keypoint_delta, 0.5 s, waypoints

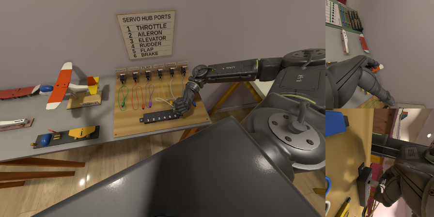R 48 441 245, -85 50 -20, 17 -11 -98, 2, tips 14 28 91, 15 48 92, 5 37 57, -8 33 52, -17 33 47. L -366 129 211, 33 25 91, 88 -43 -20, 81, tips 13 10 103, 18 -89 104, 3 -89 105, -11 -90 102, -24 -88 86. Base. Head -26 60. Camera 491, 0 87 49, 100 0 0

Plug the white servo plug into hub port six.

R500510500501501496499502505t504521487i505480484m500500496r500500497l500501497 L500500500 B500500500 E500499
